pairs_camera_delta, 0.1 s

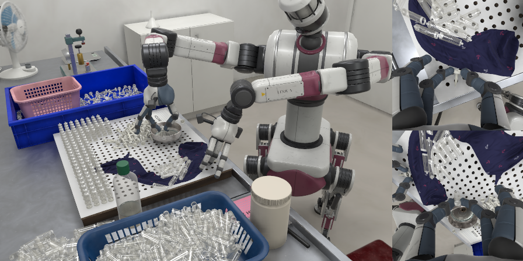R -108 -12 1165, 5 88 48, -100 1 8, 6, tips 0 -13 144, 23 77 145, 0 11 146, -23 85 142. L 40 86 1151, -40 82 40, -2 -44 90, 11, tips 0 15 143, 23 -58 147, 0 -14 148, -23 -88 140. Camera 676, -4 -88 -48

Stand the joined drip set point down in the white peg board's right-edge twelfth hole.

R: position x=+0 y=+0 z=+0 grip=-6 thumb thumb_x=+0 thumb_y=+11 thumb_z=-5 index index_x=+0 index_y=+0 index_z=+0 middle middle_x=+0 middle_y=-20 middle_z=-10 ring ring_x=+0 ring_y=+0 ring_z=+0 | L: position x=+0 y=-1 z=+0 rotation rx=+0.1 ry=+0.1 rz=-0.1 grip=-11 thumb thumb_x=+0 thumb_y=-4 thumb_z=+0 index index_x=+0 index_y=+1 index_z=+0 middle middle_x=+0 middle_y=+9 middle_z=-4 ring ring_x=+0 ring_y=+0 ring_z=+0
